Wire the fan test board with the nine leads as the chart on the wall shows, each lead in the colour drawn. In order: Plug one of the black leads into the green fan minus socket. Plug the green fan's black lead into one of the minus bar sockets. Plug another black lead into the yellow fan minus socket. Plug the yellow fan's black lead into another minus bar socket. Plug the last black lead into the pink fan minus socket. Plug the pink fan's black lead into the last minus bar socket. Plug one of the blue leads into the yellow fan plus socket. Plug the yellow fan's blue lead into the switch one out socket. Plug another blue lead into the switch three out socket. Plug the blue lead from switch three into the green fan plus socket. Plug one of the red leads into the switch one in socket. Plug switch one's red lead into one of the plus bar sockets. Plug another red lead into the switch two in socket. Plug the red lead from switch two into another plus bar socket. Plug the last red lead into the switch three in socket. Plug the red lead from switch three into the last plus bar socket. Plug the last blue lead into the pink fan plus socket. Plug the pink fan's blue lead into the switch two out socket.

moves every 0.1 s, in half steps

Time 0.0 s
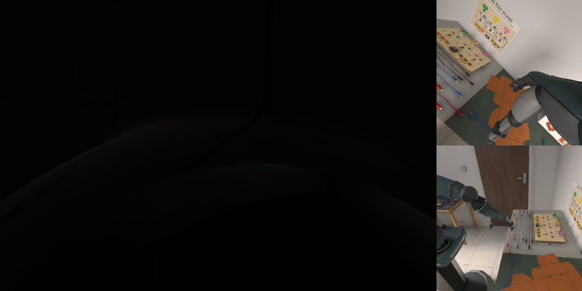C518 R557509346499600501556500583096t515488623i521606624m504606625e497431250

hold
B500500502
B500500507
B500500515
B500500523
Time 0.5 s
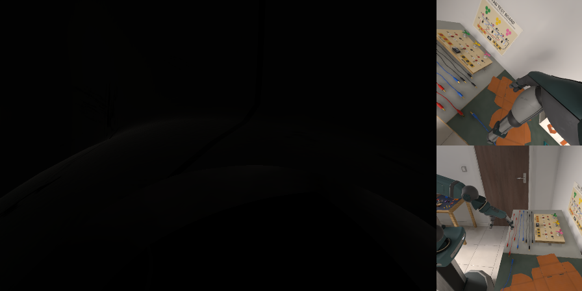C518 R554509348499600500554500584096t515488623i521606624m504606625e497431250

B500500530
B500500536
R498500500 B500500543
B500500550
B500500556
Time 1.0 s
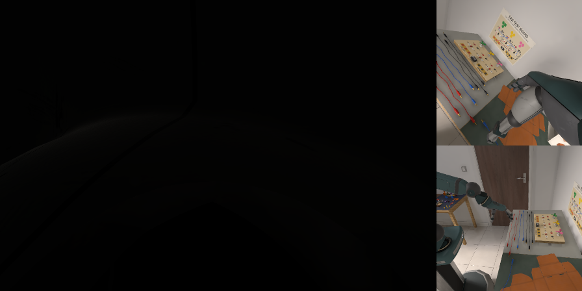C518 R540509355499600500542500591096t515488623i521606624m504606625e497431250

B500500561
B500500566
B500500571
B500500575
R498500502 B500500578
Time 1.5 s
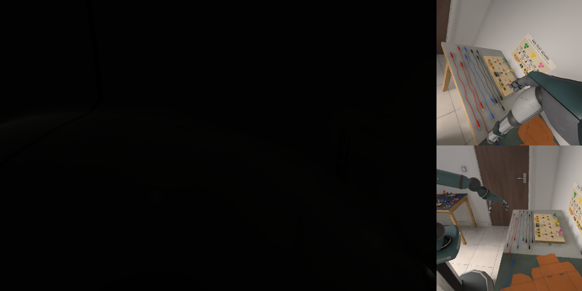C518 R511509363499600500519500598096t515488623i521606624m504606625e495431250

B500500581
B500500584
B500500587
B500500588
B500500587
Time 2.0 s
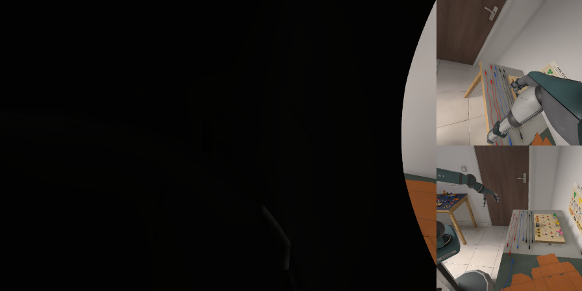C518 R471509362499600500485500599096t515488623i521606624m504606625e494431251

B500500587
B500500587
B500500585
B500500583
B500500581
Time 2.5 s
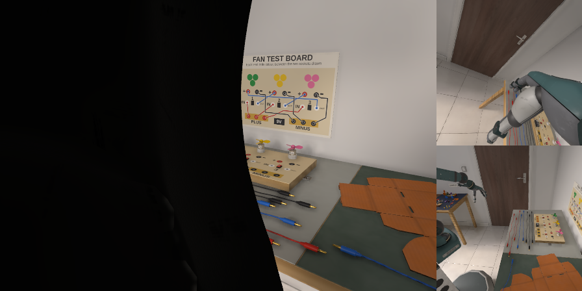C518 R436509349499600499455500589096t515488623i521606624m504606625e492431250

B500500577
B500500573
B500500569
B500500564
B500500558
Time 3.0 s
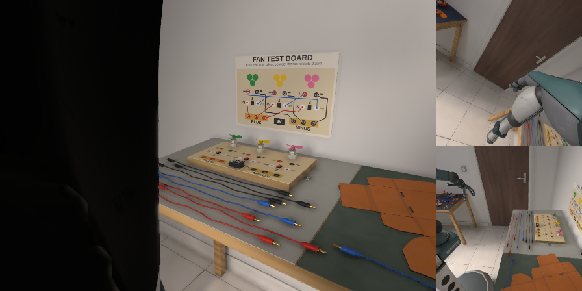C518 R412509331499600499434500575096t515488623i521606624m504606625e491431250

R502500500 B500500552
B500500546
B500500539
B500500533
B500500526
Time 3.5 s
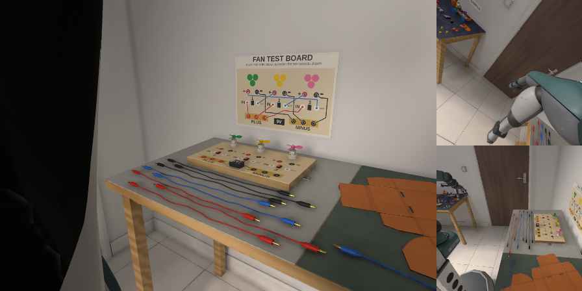C518 R400509318499600499424500565096t515488623i521606624m504606625e490431249

B500500518
R500500502 B500500510
B501500504
B506500501
B515500500
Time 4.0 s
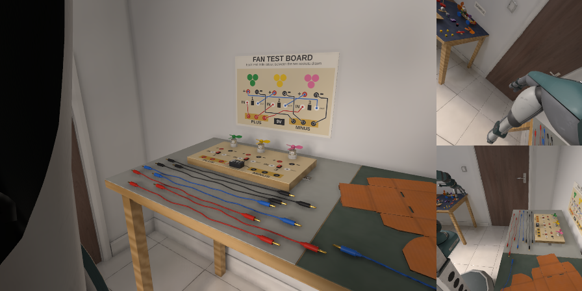C518 R397509316499600499422500563096t515488623i521606624m504606625e489431249

B526500499
B536500499
B544500500
B551500500
B558500500
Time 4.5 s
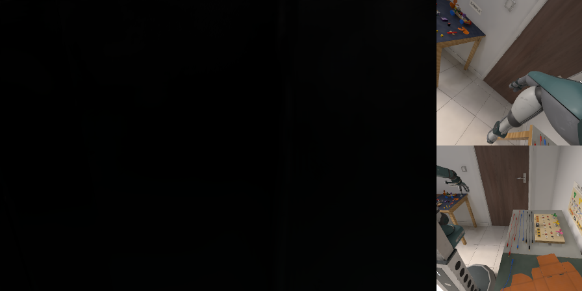C518 R383509328499600499422500563096t515488623i521606624m504606625e474431261

B563500500
B567500500
B570500500
B572500501
B572500501
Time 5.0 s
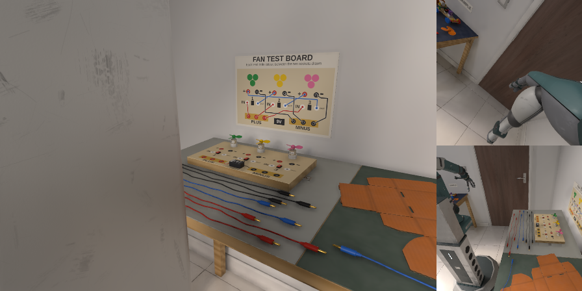C518 R352509353499600499422500563096t515488623i521606624m504606625e447431284

B570500500
B566500500
B562500500
B557500500
B550500500
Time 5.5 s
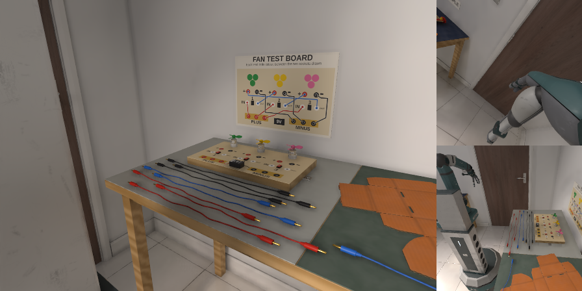C518 R326509374500600499422500563096t515488623i521606624m504606625e420431305

B541500500
B533500500
B524500500
B514500500
hold
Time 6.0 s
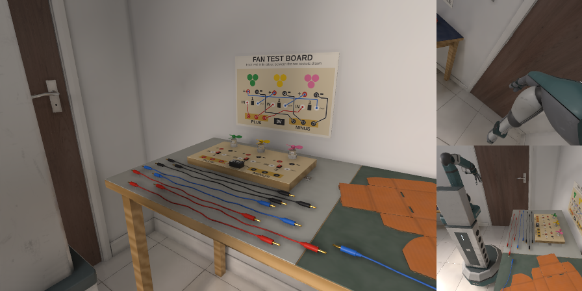C518 R316509383500600499422500563096t515488623i521606624m504606625e408431316

B500500494
B499500486
B500500476
R500500502 B500500467
B500500459
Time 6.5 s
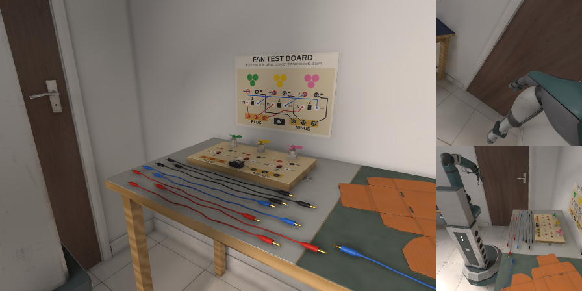C518 R322509389499600499427500568096t515488623i521606624m504606625e408431316

B500500452
R502500502 B500500445
B500500438
B500500433
B500500428
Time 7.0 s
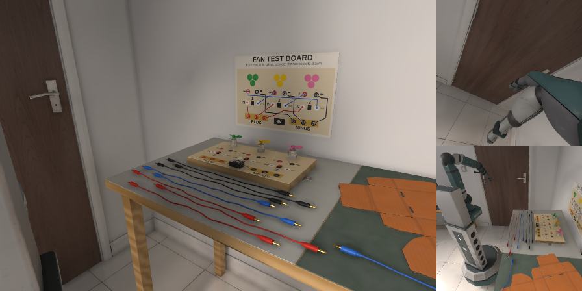C518 R341509407499600500444500583096t515488623i521606624m504606625e409431316

B500500423
B500500419
B500500417
B500500416
B500500415
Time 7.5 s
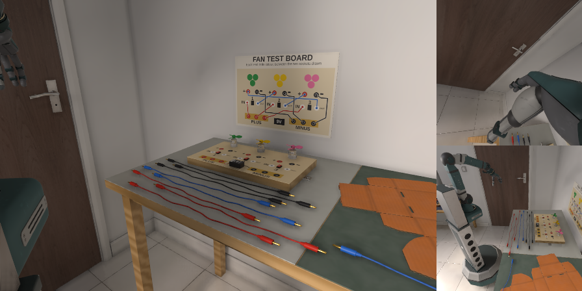C518 R372509424499600500471500596096t515488623i521606624m504606625e411431317

R502500500 B500500414
B500500415
B500500417
B500500421
B500500424
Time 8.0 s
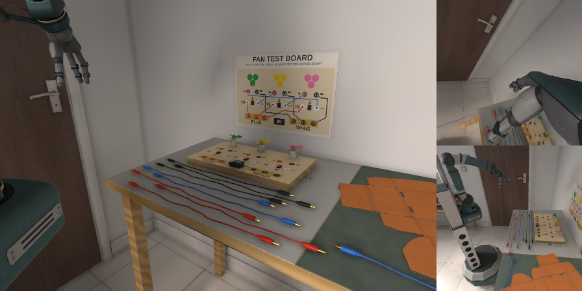C518 R405509431499600500498500600096t515488623i521606624m504606625e412431317

B500500429
B500500434
B500500441
R500500500 B500500448
B500500455
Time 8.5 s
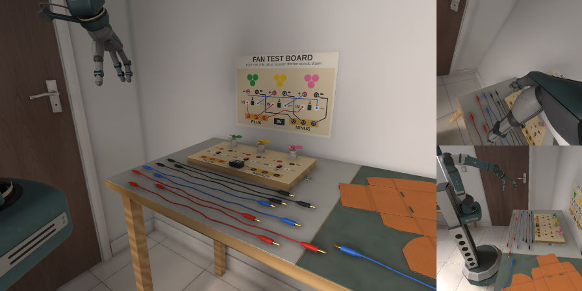C518 R434509429499600500522500597096t515488623i521606624m504606625e414431317

B500500462
R500500500 B500500470
B500500479
B500500488
R498500500
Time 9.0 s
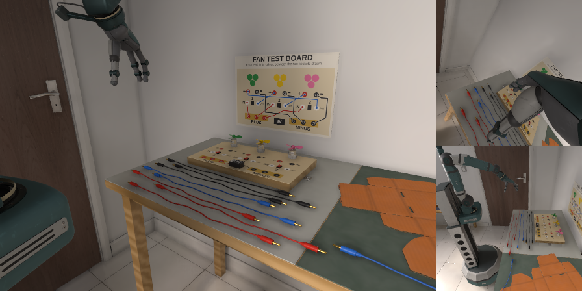C518 R444509427499600500530500595096t515488623i521606624m504606625e414431317

hold
hold
hold
hold
Ri498500500m500487500
Ri496500500m500461491
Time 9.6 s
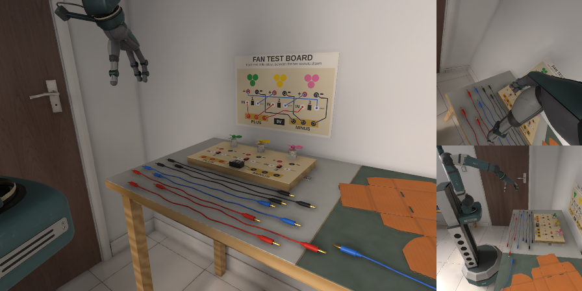C518 R443509427499600500530500595096t515488623i521606624m504604625e414431317

Ri495500500m501443468
Rm502453453
Ri498500500m502476459
hold
hold
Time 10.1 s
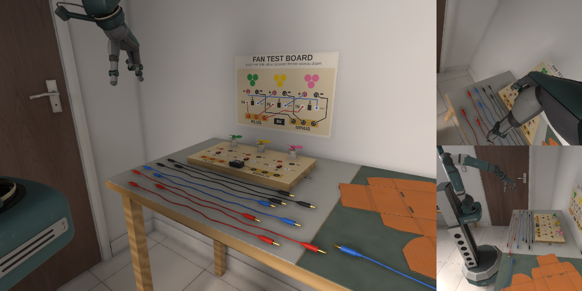C518 R443509427499600500530500595072t515488623i516605624m506544575e414431317

hold
R512510505500506502500t500509501i499491501
R526520511498512506500t500511501i499489501
R543536522496522510500t500513501i500487501
R557548529495528514500t500511497i500487492
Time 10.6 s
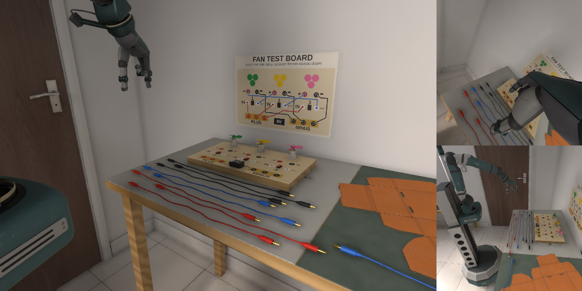C518 R448513429495600499538503592055t515498624i515594625m506544575e416430323

R567556531495532516500t500512490i500487486
R573556533495534516500t501513483i501488483
R575560533497536516500t500509485i501491489
R577562533497534516500t501511490i502490495
R577562533495534516500t500511496i501490499
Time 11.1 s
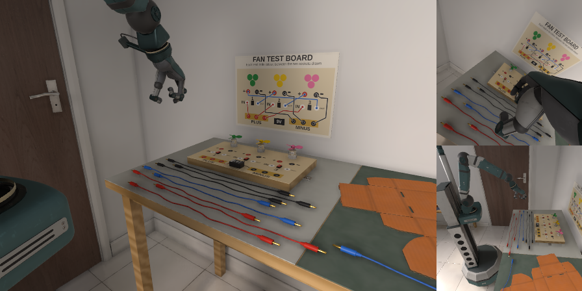C518 R465528438480598499563514576028t516516607i516574608m506544575e426433344

R579562533495534516500t501511499i501495500
R581564536497534514500t501509500i500495500
R581564536497534514500t500499500i500498499m500500499
R581564536497536514500t500503498i502491496m500500497
R579564535497534514500t500499500i500498500m500500499
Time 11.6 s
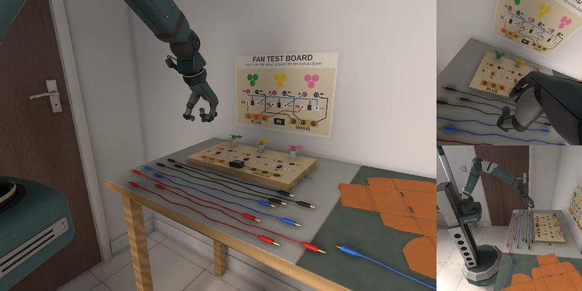C518 R486547449465594504582529550012t517527606i518563605m506544573e441443364

R571558531497530512500t501502500m500500501
R561548527498526510500t500503500i500498501m500500501
R543534518500520506500t501512496i502489496m500500498
R528522511500512504500t500502499i500498499m499500500
R514510505t500498501i499504501m500500501
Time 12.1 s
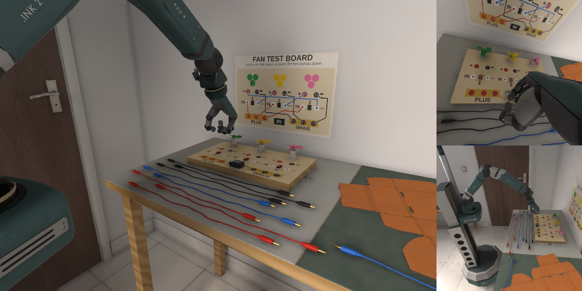C518 R498556455459591509587536534002t518534604i519559605m506543573e451454374

R506504500500502500500
hold
R502498500i500502501
hold
hold
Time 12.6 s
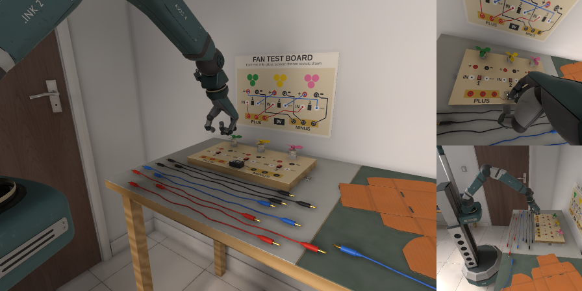C518 R499557455459591509587536534010t517529606i518565608m506543574e452455374

R514500493504498494500
R531500485507494488500
R551500474511492482500
R566500467513488475500
R576500463515488469500
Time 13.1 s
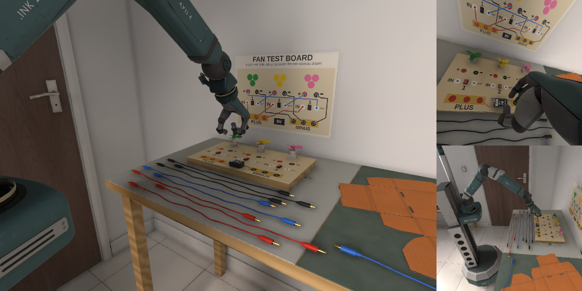C518 R511557449473595515589519543010t517529606i518565608m506543574e454453371

R580500461513488467500
R580500461511490466500
R580500461510490464500
R578500461508490464500
R576500461506492462500
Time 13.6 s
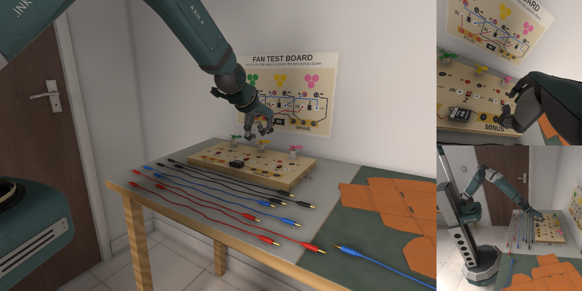C518 R532557440502598522585487551010t517529606i518565608m506543574e459453365

R576500461504492462500
R572500463502494464500
R561502469499496468500
R551500474499496474500
R535500482499498482500
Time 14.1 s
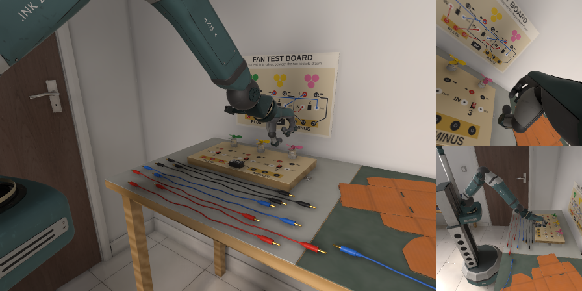C518 R549556432527593523575464555010t517529606i518565608m506543574e465456363

R523500489501500488500
R510500494
R504500498500500498500
hold
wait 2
R503502488494498500500
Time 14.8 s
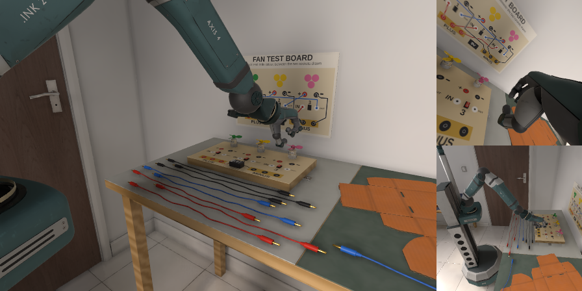C518 R551557431531592523574461555010t517529606i518565608m506543574e466457363

R503504474488498499500
R506504454478496501500
R507506438470494503500
R509510428466492504500
R511512422464490506500
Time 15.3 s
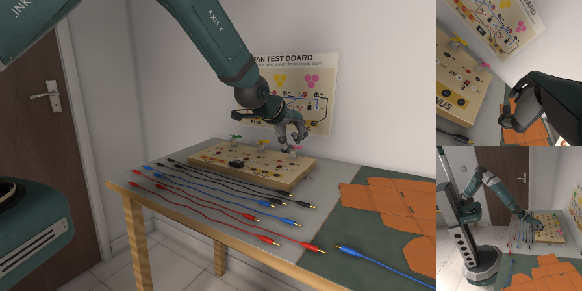C518 R552558420529595508572472564010t517529606i518565608m506543574e466454358

R512518420464488506500
R509530422466488508500
R509554434472490507500
R508574452480492505500
R505582472490496504500
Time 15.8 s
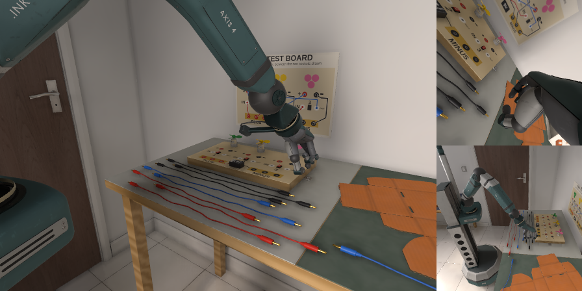C518 R554570400524595482565498576010t517529606i518565608m506543574e471457355

R503578488
R500558496
R500538498500500500500
R500518498
R500508500
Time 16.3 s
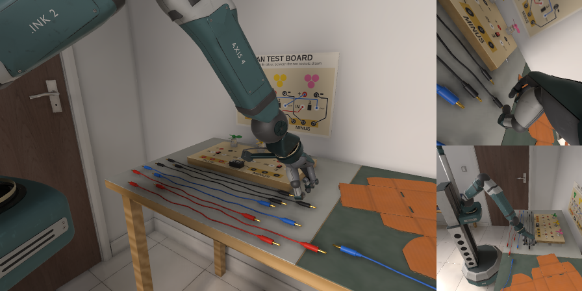C518 R555583398523595481565500576010t517529606i518565608m506543574e477464358

hold
hold
hold
R500508500t500502499i500498499
R500516502t501507497i501493497m500500498
R500522504t500503499i500497499m499500500
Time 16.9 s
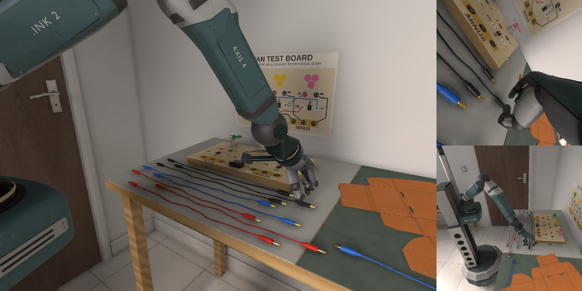C518 R555585398523595481565500576007t518531605i518563607m506543574e478465358

R500522504t501508497i501493497m500500498
R500520502t500499501i500499501m500500501
R500518500t500504499i501495499m500500498
R500516500t499495503i499504503m500500502
R500512500i499504502
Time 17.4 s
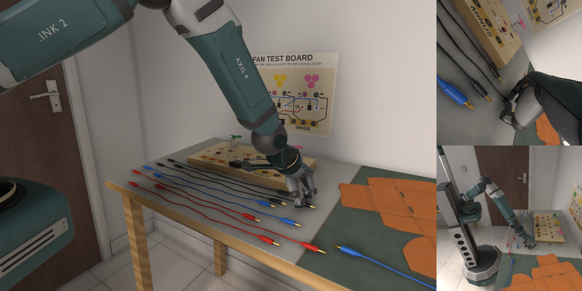C518 R555590399523595481565500576000t518536604i519558606m506543572e480469359

hold
hold
hold
Rt500505500i500495500
hold
hold
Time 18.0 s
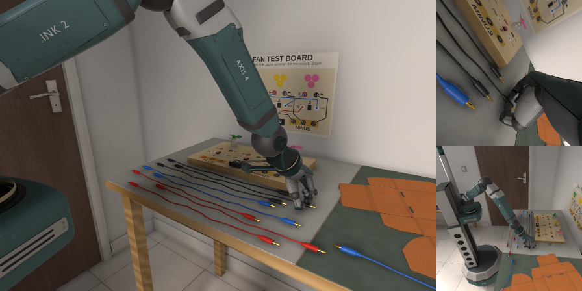C518 R555591399523595481565500576002t517535607i518559608m506543574e480469360

Ri500495500
Rt501499498i501497498m500500499
Rt501505496i501493496m500500497
Rt502511493i503489493
Rt501512493i502489493m500500497
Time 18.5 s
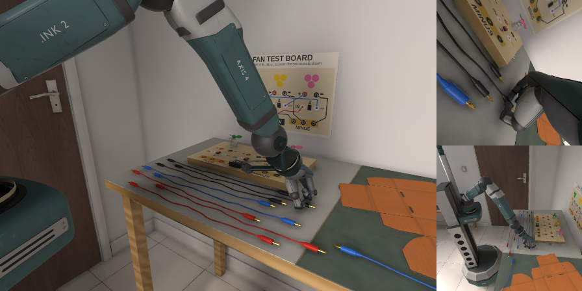C518 R555591399523595481565500576000t518535605i520557607m506543572e480469360

Rt501512494i501489494m500500497
R498496500i497489494m500500497
R500488500t502507497i495493496m500500497
R500478500t503506498i498493496m500500497
R500470500t502504499i500494497m500500497
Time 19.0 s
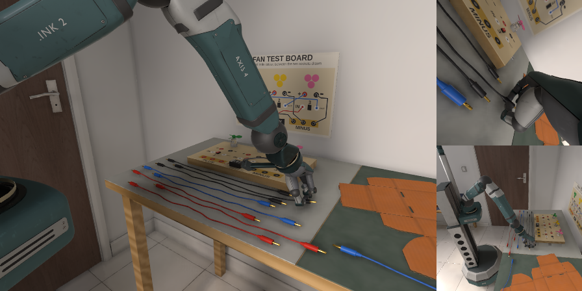C518 R555589399523595481565500576000t517536605i519556608m506543568e479467359

R500462500t502505498i501495497m500500497
R500458500m500500497
R500472498
hold
Rm500501499
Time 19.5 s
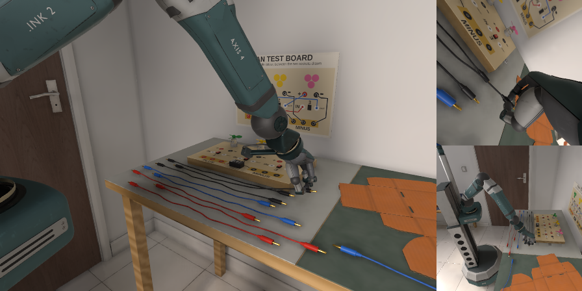C518 R555581399523595481565500576000t518536606i519556608m506543564e476463357

R500500500
R498496502
R496486504504504502500
R494470510508510504500
R489450516514516509500
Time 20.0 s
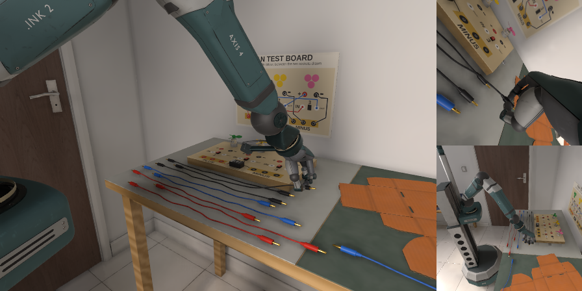C518 R554578400521596483567499574000t518536606i519556608m506544563e474461357

R485436521518522511500
R479432529521524513500
R472438535523526515500
R468454545523524515500
R464468554523524515500
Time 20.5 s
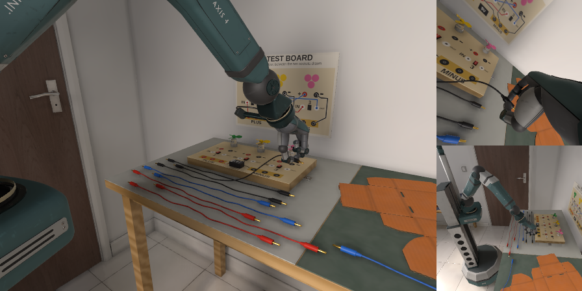C518 R548563407509600497581495559000t518536606i519556608m506544563e466453356

R457482562525522517500t500506497i501494496
R453490566525522517500t500507496i501492495
R451496568525522517500t501509496i502491495
R449496570525522519500t501510495i502490493
R449496570523522519500t501511494i502489492
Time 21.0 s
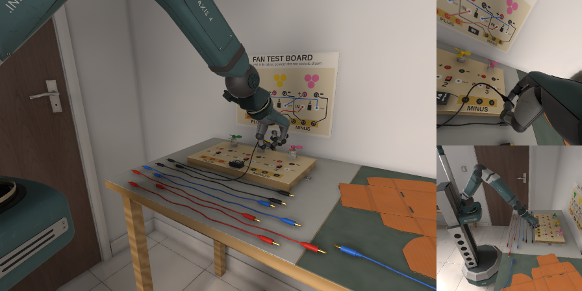C518 R535560426494598521592497538000t518536606i519556608m506544563e461451360

R449494570523522519500t501512494i503487492
R449496570523522521500
R449496570523522521500t502513494i499487492
R449496570521522521500m500501499
R449494570521520521500
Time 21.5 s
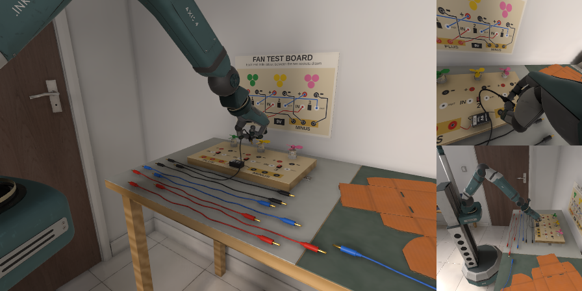C518 R522558445483589542598509520000t517537606i519556608m506545563e457452366

R449494570521520523500
R451494568519522523500
R455496560517518521500
R464496550513514517500
R475498533509510512500
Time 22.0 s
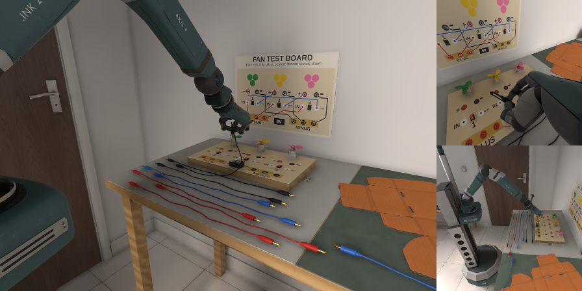C518 R511557460477578558597524507000t517537606i519556608m506545562e453454373

R483498521506506508500t502508496i502490493
R491498512504504504500t502504499i501493496
hold
hold
Rt501505498
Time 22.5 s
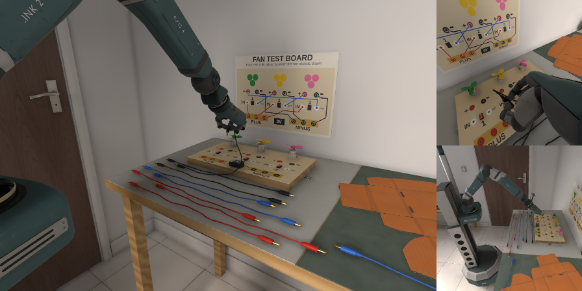C518 R508556465476574562596529503000t518536606i519556608m506545562e452455374

hold
hold
hold
hold
hold
